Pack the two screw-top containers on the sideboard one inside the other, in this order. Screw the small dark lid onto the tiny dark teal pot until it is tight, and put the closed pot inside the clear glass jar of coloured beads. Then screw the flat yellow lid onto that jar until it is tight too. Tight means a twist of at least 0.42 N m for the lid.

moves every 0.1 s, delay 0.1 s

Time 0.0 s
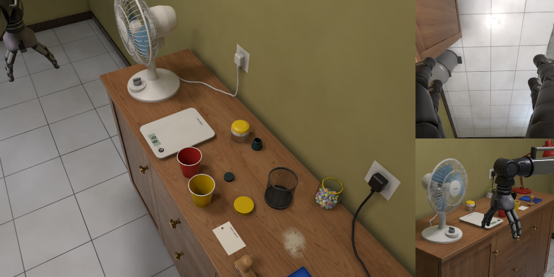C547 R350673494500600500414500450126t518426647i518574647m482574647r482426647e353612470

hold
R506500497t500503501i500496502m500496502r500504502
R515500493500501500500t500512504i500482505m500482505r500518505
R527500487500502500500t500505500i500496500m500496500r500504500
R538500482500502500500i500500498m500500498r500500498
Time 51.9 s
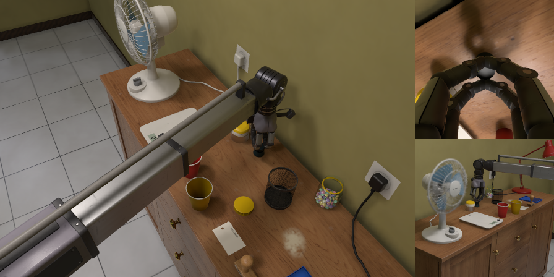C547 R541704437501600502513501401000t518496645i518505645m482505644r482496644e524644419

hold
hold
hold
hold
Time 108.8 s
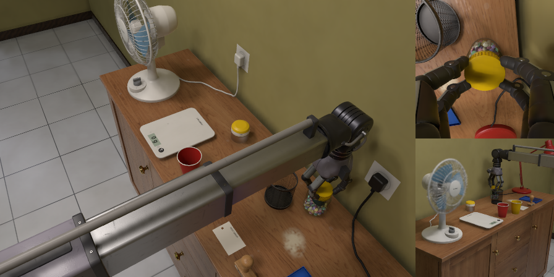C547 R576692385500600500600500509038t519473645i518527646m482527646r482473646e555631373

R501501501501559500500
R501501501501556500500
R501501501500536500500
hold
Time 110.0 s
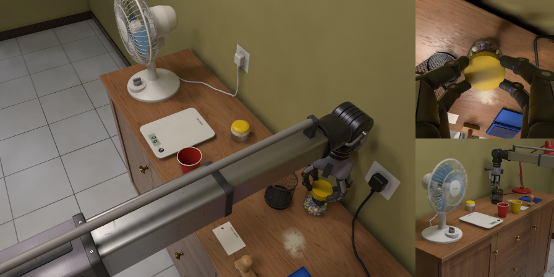C547 R576692386500600501580501440038t519473645i518527646m482527646r482473646e555631372

hold
Rt499528489i500460481m500459481r500541481
R501500500500501499500t500512497i500482495m500481495r500519495
Rt500499500i500500501m500500501r500500501
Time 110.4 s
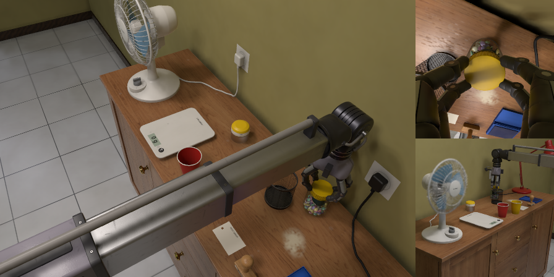C547 R576692386500600501580500440039t519473645i518528646m482527646r482472646e555631372

Rt500499500i500501500m500501500r500499500
Rt500499500i500501500m500501500r500499500
Rt500499500i500501500m500501500r500499500
Rt500496500i500504500m500504500r500497500
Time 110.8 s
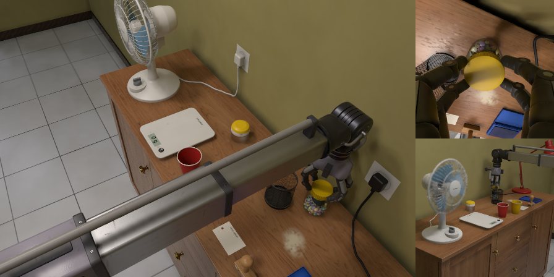C547 R577692386500600501580500440044t519470646i518530646m482530646r482469646e555631372

Rt499492500i500508500m500508500r500493500
R501499500499486500500r500492500
R500499500499465500500t499497501m500504500r500495500
R500500501500449500500i500501500r500499500
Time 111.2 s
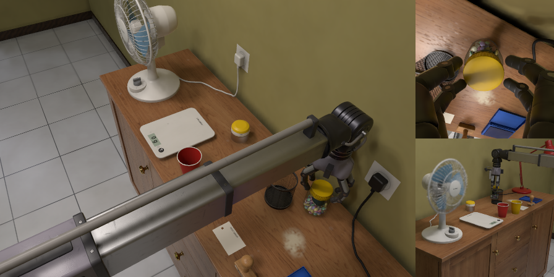C547 R577692386500600500591499459058t518462646i518537646m482537646r482462646e555630373

R500500500500445500500
R500500500500443500500
R500500500500443500500
R500500500500458500500
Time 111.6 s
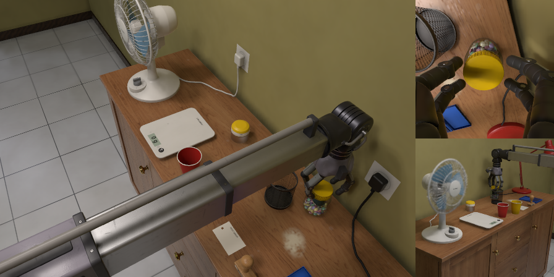C547 R577692386500600500594500535057t518463647i518537646m482537646r482463646e555630373

R500500500500480500500
hold
hold
R500500500500500500500
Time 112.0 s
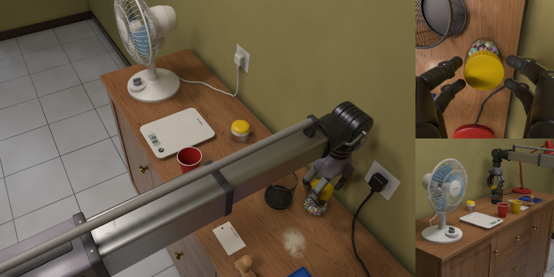C547 R577692386500600500586499551057t518463647i518537646m482537646r482463646e555630373

hold
Rt500504500i500496500m500496500r500504500
Rt500505500i500495500m500495500r500505500
Rt500505500r500505500
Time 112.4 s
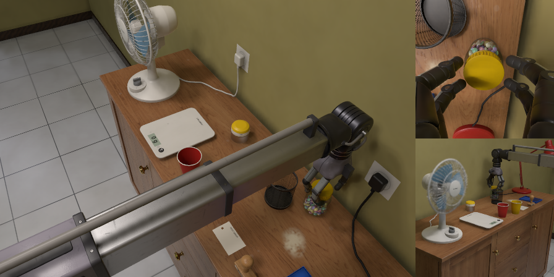C547 R577692386500600500586499552052t518466647i518534646m482534646r482465646e555630373

Rt500505500i500495500m500495500r500505500
Rt500501500i500496500m500495500r500505500
Ri500495500m500495500r500505500
Rt500499500i500499500m500500501r500501500
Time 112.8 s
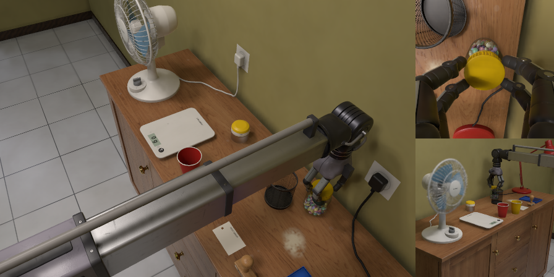C547 R577692386500600500586499552046t518468647i518530646m482530647r482470647e555630373

Rt500512497i500487497m500487497r500514497
Rt500526492i500469489m500469488r500533488
Rt500536485i500454477m500454476r500547476
R500500500t500534485i500454475m500454475r500546475
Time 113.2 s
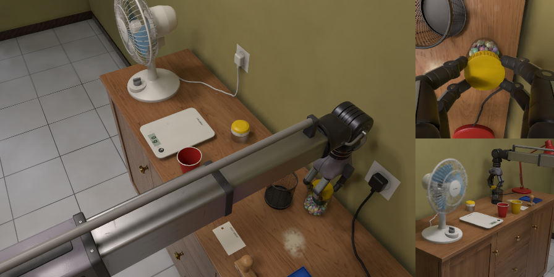C547 R577692386500600500586499552039t519473646i518528646m482527646r482473646e555630373

hold
hold
hold
hold
